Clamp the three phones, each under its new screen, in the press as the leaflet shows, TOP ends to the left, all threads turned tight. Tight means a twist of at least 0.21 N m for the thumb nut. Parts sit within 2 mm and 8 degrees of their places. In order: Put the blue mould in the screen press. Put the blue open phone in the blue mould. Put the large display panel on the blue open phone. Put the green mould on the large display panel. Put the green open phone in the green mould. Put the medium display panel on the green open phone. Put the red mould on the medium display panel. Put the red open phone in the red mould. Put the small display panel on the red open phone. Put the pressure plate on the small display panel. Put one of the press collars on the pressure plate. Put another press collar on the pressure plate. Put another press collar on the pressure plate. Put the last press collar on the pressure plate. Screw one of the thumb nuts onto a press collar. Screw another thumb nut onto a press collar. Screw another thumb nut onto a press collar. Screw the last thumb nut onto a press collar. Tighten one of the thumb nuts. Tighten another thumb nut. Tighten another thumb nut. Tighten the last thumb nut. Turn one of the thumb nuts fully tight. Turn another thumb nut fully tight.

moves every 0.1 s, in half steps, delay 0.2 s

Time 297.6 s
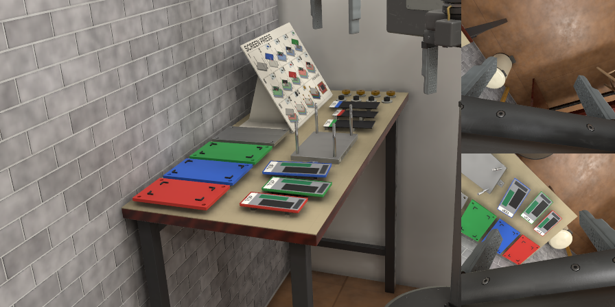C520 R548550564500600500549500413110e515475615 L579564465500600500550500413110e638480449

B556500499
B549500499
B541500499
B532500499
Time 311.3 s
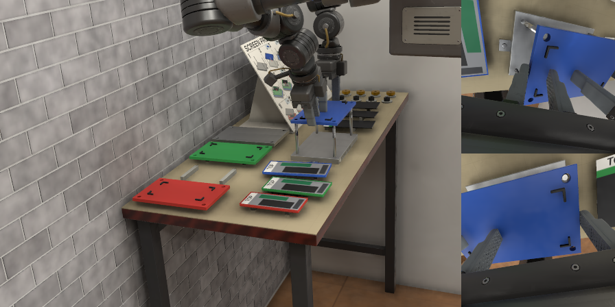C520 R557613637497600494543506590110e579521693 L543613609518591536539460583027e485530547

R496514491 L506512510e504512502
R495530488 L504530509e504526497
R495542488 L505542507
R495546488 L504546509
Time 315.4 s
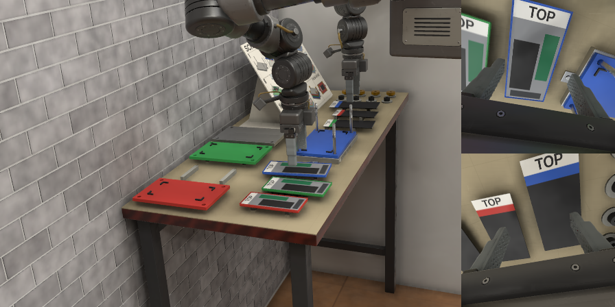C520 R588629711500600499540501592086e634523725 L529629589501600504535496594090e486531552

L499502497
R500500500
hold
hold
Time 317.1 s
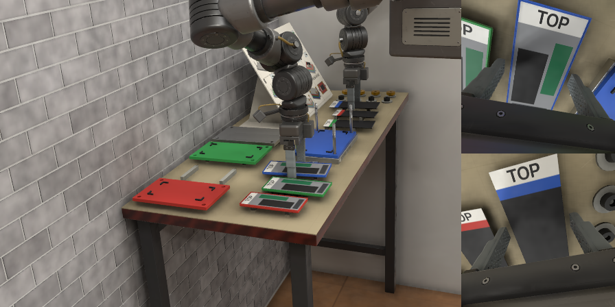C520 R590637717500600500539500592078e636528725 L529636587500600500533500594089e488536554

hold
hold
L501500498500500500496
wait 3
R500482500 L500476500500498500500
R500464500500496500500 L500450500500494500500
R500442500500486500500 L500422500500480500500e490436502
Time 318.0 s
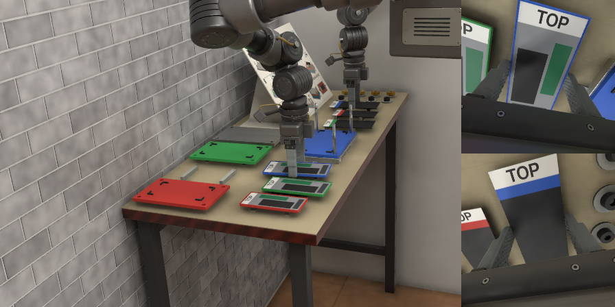C520 R590637717500600500539500592072e636528725 L529636587500600500533500594076e488536554

R500428500500476500500 L501406503500464500500e491420504
R498416499500466500500 L507400513500448500500e495414513
R499418493501460498500 L516410524500438500500
R493424478500450500500 L529434547500428500500
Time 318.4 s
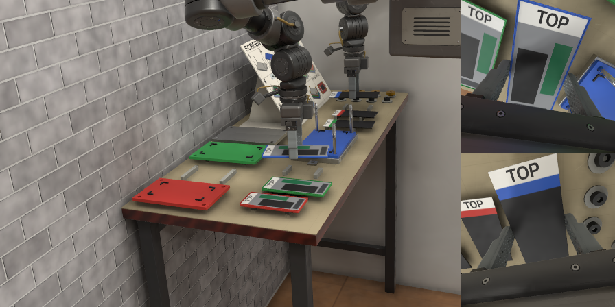C520 R590626717500600500530500595072e639521726 L529622587500600500520500598076e486525554

R486438461498442499500e488454496 L542464567498420499500
R478460443498436499500e463462492 L549488582498418499500
R474482430501434498500e447480490 L553500589500418500500
R469496418500436500500e437494487 L555506590502418501500e559492594
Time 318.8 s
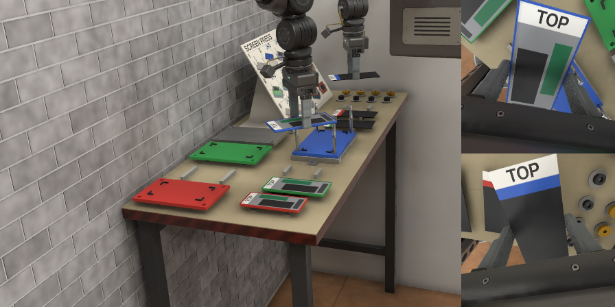C520 R588611712499600500495500600072e639511726 L534608596500600500470500595076e490514564

R469502413500436500500 L554510587502418501500e559494585
R469504413500436500500 L545522573502432501500e551514567
R472504415500438500500 L533538553501450498500e535536545
R469504413498438499500 L516554529501472498500e523548526
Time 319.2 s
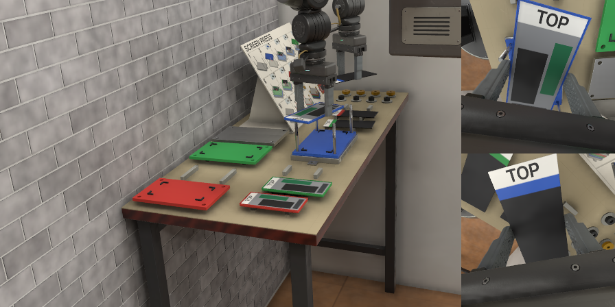C520 R582608696500600501450499587072e627508723 L545609615500600500422500562076e501513584

R470506419498440499500 L505566507e508554506
R474502434500452500500 L498562499
R482500452500466500500 L499554497e504552497
R492500473500482500500 L501532498e502538496
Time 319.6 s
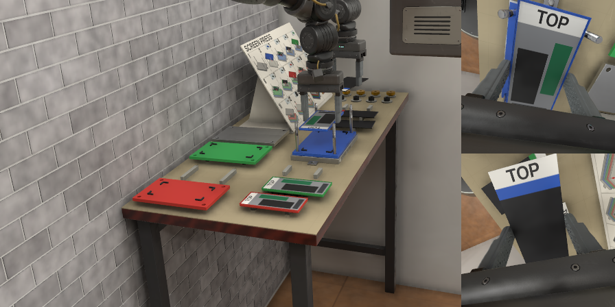C520 R576610680500600500418500557072e611508717 L550620622500600500409501542076e507522590

hold
R502500501499500502500
R502500501
hold
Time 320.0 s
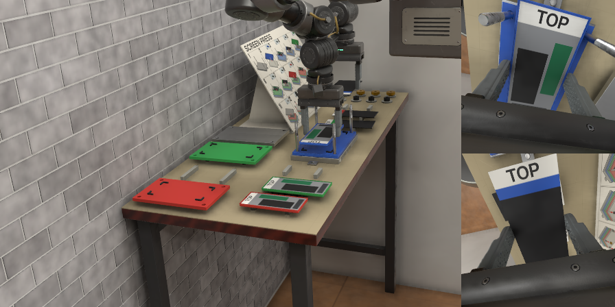C520 R574610673500600501409500543072e604508714 L550627622500600500409500542076e507529589

L503504506
L509514521
L515522528
L514524525499500502500
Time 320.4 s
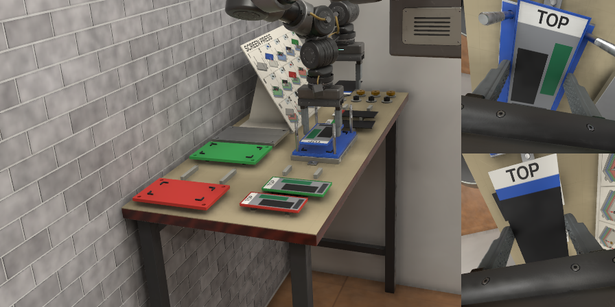C520 R574610673499600500410499543072e605509714 L550627622500600500409500542076e507530590

L510520516
L504514509
L501508503
hold
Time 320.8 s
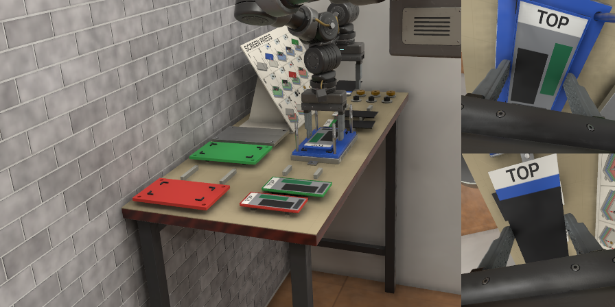C520 R574610673499600500410499543072e605509714 L552632627500600499409500542076e512534594

hold
hold
L501500498500500500510
hold
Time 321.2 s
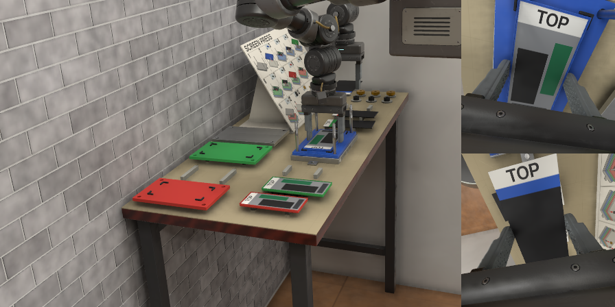C520 R574610673499600500410499543072e605509714 L552634628500600500409500542076e513534594

hold
hold
hold
hold
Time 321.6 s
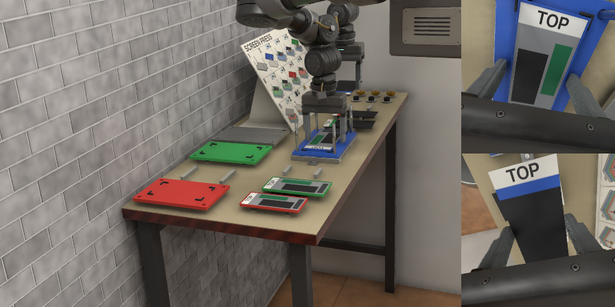C520 R574610673499600500410499543072e605509714 L552634628500600500409500542086e512535594

L500472500
L500444500
L500416500
L498404495e488422498
L488408476e478410486
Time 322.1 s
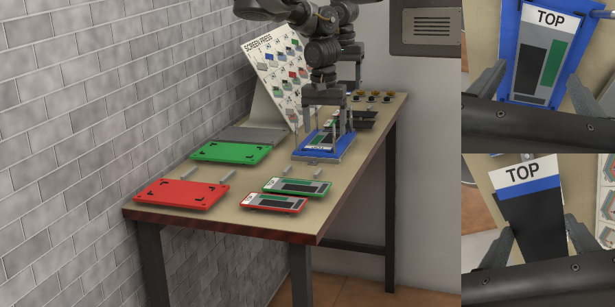C520 R574610673499600500410499543072e605509714 L552626628500600500409500542086e511531594

R498500495 L477430449e468418467
R491500475 L462460421e454448446
R481498447 L452486402e442476429
R471498417 L448498393
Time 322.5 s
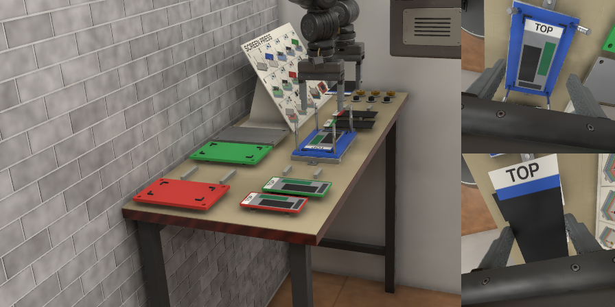C520 R574610672499600500410499543072e605509714 L549609621499600500409499542086e507514590

R466500396 L449502390
R465498387 L449500392
R465498387 L452500398
R466500389e414502405 L461500414e462496412
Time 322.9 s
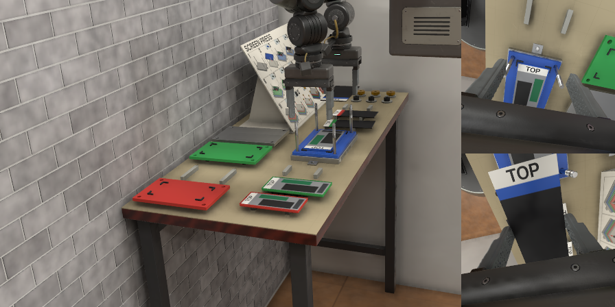C520 R568610655500600500410499543072e591510705 L539608599500600500409500542086e495511574

R466502392500498500500 L473500436e475494435
R471516408 L485500465
R480534431
R489554465
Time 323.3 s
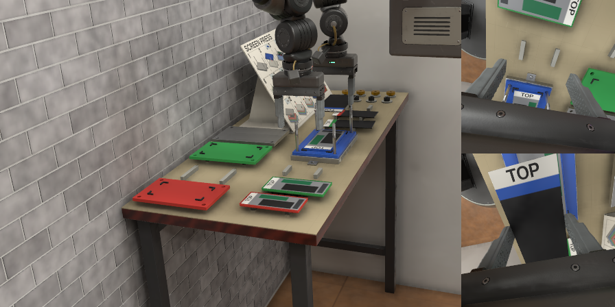C520 R560610632500600501409499542072e573511686 L531608583500600500409500542086e487511556

R496564491
R501566503
R500556500
R501536498
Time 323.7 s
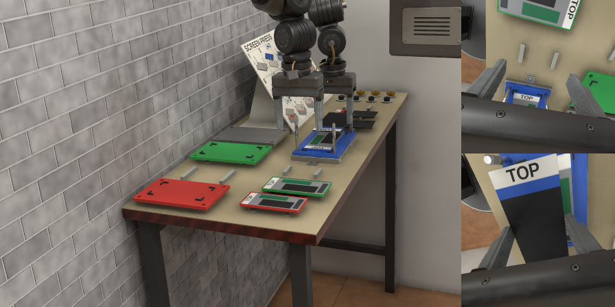C520 R558622625500600501409500542072e567520676 L531608582500600500409500542086e486511554

hold
hold
hold
hold
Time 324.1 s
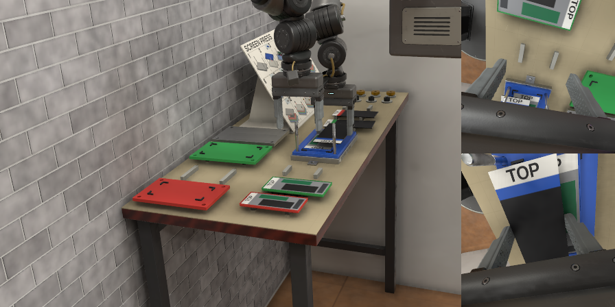C520 R558628625500600500409500542072e568527676 L531608582500600500409500542086e486511554

R485504508
R472508515
R469512515500502500500
R477514510
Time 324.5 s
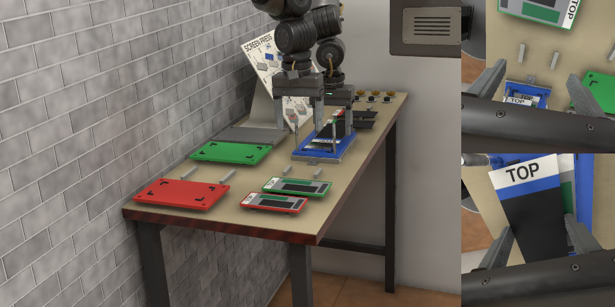C520 R556629626500600500409499542072e568527676 L531608582500600500409500542086e486511554

R487514507
R496512503
hold
hold
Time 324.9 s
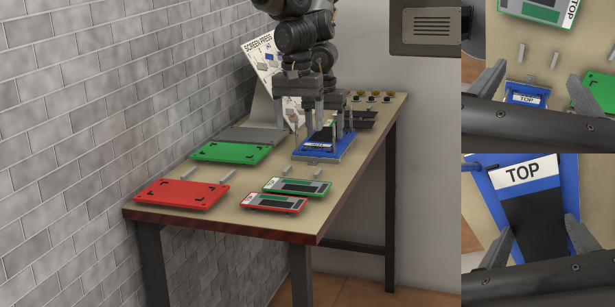C520 R552631628500600500410500543072e568529676 L531608582500600499409500542086e486511554

hold
R500500500498500499510
hold
R500500500500500500500
hold
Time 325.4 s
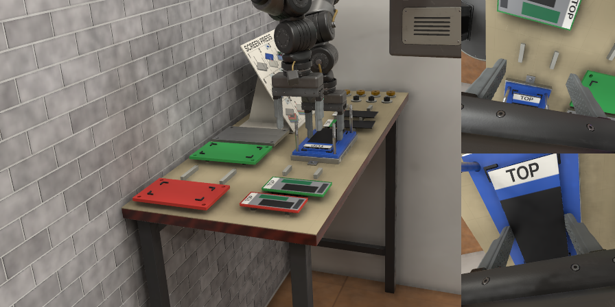C520 R552632628500600500410500543076e568530676 L531608582500600500409500542086e486511554

hold
hold
R500474500 L505500516501504503495
R500448500 L511500535503506506486
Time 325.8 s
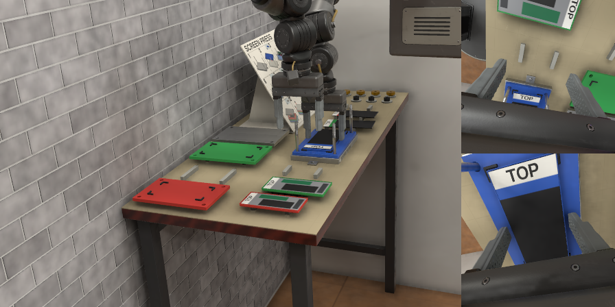C520 R552632628500600500410500543082e568530676 L531608582500600500409500542086e486511554

R499422502 L520500556506510510500
R497412505500502500507 L524502571507512513489
R476420519499506497500 L526502579509512514500
R450440535497512496515e510444515 L527502582509514514490
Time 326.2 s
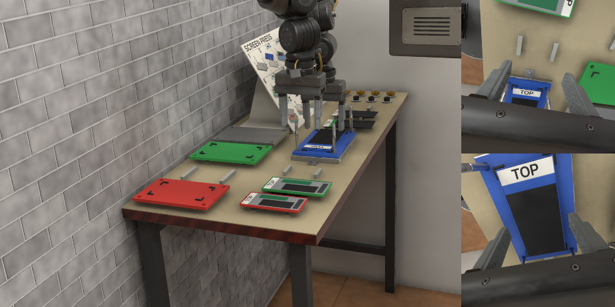C520 R552623628500600500410500543082e568522678 L533609589496600502411495546072e489511562

R427468549497516494500 L528500585510514515500e558488587
R415488559497518494513 L527500586510514515485e571470592
R412498560497520494500 L527500582510514515500e567474578
R416500557497520496500 L525500577509514514500
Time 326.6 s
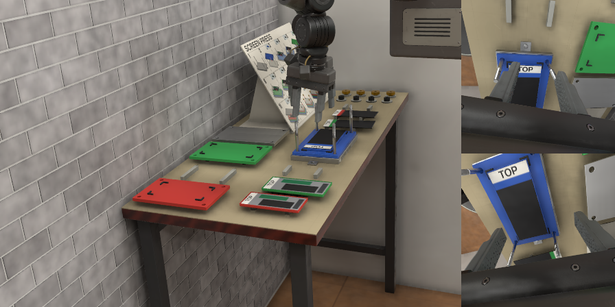C520 R543610634502600499413502549097e570511681 L539609606487599509417484553051e499511580

R429500549497516496500 L521502559508510511500
R445498536499512497500 L513498543507508508500
R470500518 L508500524
R490500506500502500500
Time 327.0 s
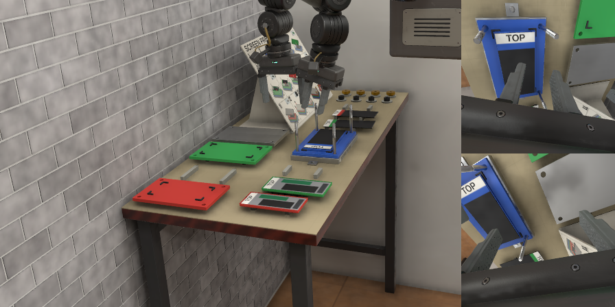C520 R526609646506600495421507560110e569512678 L544609621478596516424473559036e512508594

hold
hold
hold
B503500505
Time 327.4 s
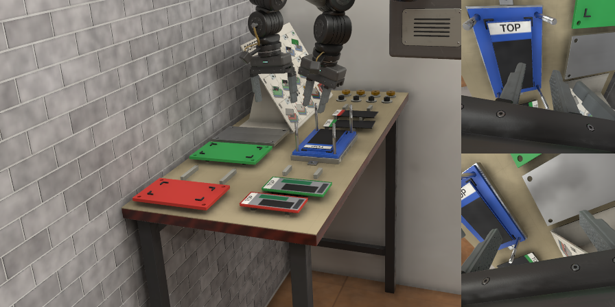C520 R522609649506600495422508563110e568513676 L545609624477596518426471560036e514508596

B510500519
R496500498 L498500499 B519501538
L494502499 B527501554
B530502559
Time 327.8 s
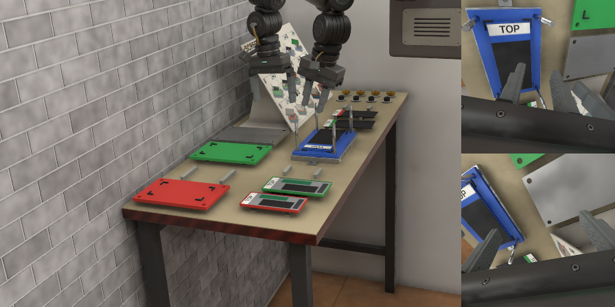C520 R520609648506600495421508561110e564513676 L543609624476595518425470559036e512508595

R495504497 L493502496 B529502557
B523501545
L507496499 B514501526
R510494503 L510496503
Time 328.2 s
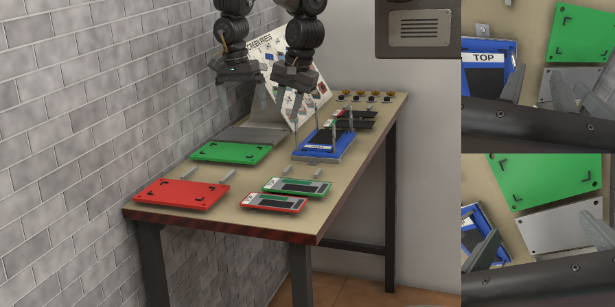C520 R496610635507600496412508547110e537513670 L523610615474596514416471546036e499508581

R509496505
L505498503
hold
hold
